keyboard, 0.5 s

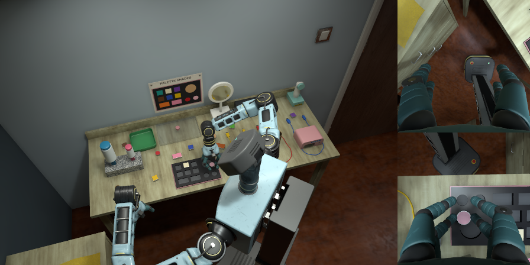R -2 1378 895, 8 93 -37, -97 0 -23, 24, tips 19 -20 131, 19 20 131, -19 21 132, -19 -21 131. L -308 1192 518, 0 100 0, 52 0 86, 112, tips 19 66 131, 19 -66 131, -19 -66 131, -19 66 131. Base. Camera 1440, -4 78 63, 100 5 0

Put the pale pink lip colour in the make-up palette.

R> d4 f7 s10 x1 middle 0 -1 -2
